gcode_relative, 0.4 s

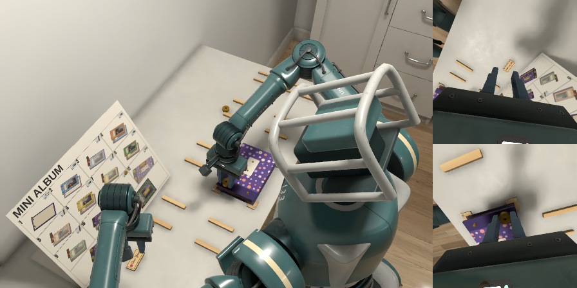R 374 -27 44, 0 1 -100, 97 23 0, 24. L 328 332 183, -1 0 -100, 73 68 0, 30. Base. Camera -154 524 1149, 46 -44 -77, -70 -71 0

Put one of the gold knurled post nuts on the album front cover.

T1 G91 G1 X0.0 Y0.0 Z0.0 A-0.1 B-0.1 C-1.6 S38.8
